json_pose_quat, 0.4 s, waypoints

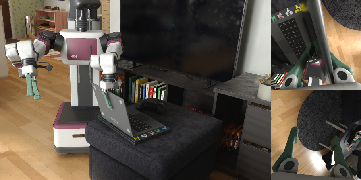R 660 -164 618, 46 19 -87, 88 -1 47, 100. L 611 170 547, 9 8 -99, 51 -86 -2, 6. Camera 1788 132 1047, -93 11 -34, 11 99 4
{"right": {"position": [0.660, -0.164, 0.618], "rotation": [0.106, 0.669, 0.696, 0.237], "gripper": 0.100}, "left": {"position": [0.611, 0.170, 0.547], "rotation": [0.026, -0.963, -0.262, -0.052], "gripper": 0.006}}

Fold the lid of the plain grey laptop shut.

{"right": {"position": [0.663, -0.164, 0.615], "rotation": [0.105, 0.671, 0.696, 0.234]}, "left": {"position": [0.603, 0.184, 0.532], "rotation": [-0.135, -0.952, -0.260, -0.084], "gripper": 0.000}}
